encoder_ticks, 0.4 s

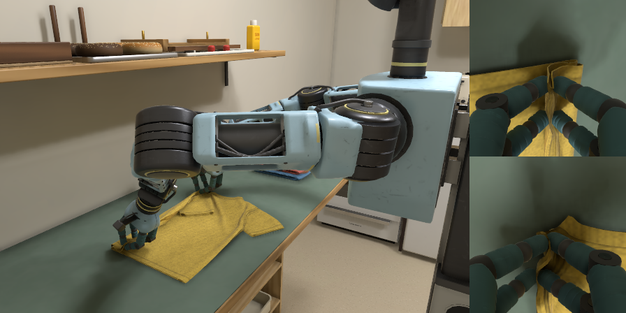R joints 82 18 -104 56 -100 58 43, 650 -130 825, 31 1 -95, -95 -2 -31, 0, tips 18 -6 127, 19 5 132, -19 -3 128, -19 -17 129. L joints 95 41 -125 90 -118 42 68, 606 230 828, 50 0 -87, 87 1 50, 0, tips 19 11 131, 19 -4 132, -19 -5 131, -19 10 132. Torso joints 684. Base. Camera -42 747 1315, 52 -80 -32, -84 -54 -1
2979,2250,869,2688,905,2709,2543,0,18,-6,127,19,5,132,-19,-3,128,-19,-17,129,3130,2515,631,3070,703,2528,2826,0,19,11,131,19,-4,132,-19,-5,131,-19,10,132,684,0,0,2048

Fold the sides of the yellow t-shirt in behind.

2979,2250,869,2687,905,2709,2542,0,19,13,116,19,-34,100,-19,-32,102,-19,17,109,3127,2525,628,3088,682,2531,2845,0,19,-18,114,19,36,98,-19,33,100,-19,-30,101,684,0,0,2048
